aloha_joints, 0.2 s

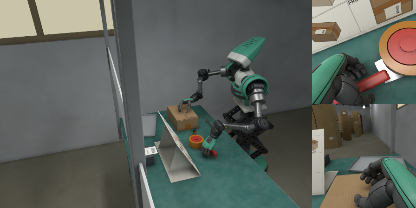R joints 85 28 -98 103 -1 -46 136, 573 110 128, 32 71 -62, 93 -14 33, 33, tips 15 23 124, 21 71 125, 4 71 125, -12 72 122, -29 73 110. L joints 15 51 14 88 52 -87 18, 461 506 23, -24 -28 -93, -86 -39 34, 44, tips 15 -16 124, 21 -76 125, 4 -75 124, -12 -76 121, -27 -80 109. Torso joints 223. Base. Camera 832 1732 1021, -2 -89 -45, -100 4 -5
[0.263, 0.893, 0.242, 1.536, 0.905, -1.522, 0.321, 0.46, 0.015, -0.016, 0.124, 0.021, -0.076, 0.125, 0.004, -0.075, 0.124, -0.012, -0.076, 0.121, -0.027, -0.080, 0.109, 1.487, 0.481, -1.705, 1.793, -0.016, -0.797, 2.374, 0.35, 0.015, 0.023, 0.124, 0.021, 0.071, 0.125, 0.004, 0.071, 0.125, -0.012, 0.072, 0.122, -0.029, 0.073, 0.110, 0.223, 0.000, 0.000, 0.000]

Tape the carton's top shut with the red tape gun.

[0.264, 0.888, 0.234, 1.522, 0.905, -1.520, 0.317, 0.49, 0.015, -0.016, 0.124, 0.021, -0.077, 0.126, 0.004, -0.079, 0.125, -0.012, -0.078, 0.122, -0.027, -0.080, 0.109, 1.484, 0.477, -1.707, 1.787, -0.011, -0.795, 2.375, 0.36, 0.013, 0.021, 0.124, 0.021, 0.071, 0.125, 0.004, 0.071, 0.125, -0.012, 0.072, 0.122, -0.032, 0.070, 0.109, 0.222, 0.000, 0.000, 0.000]
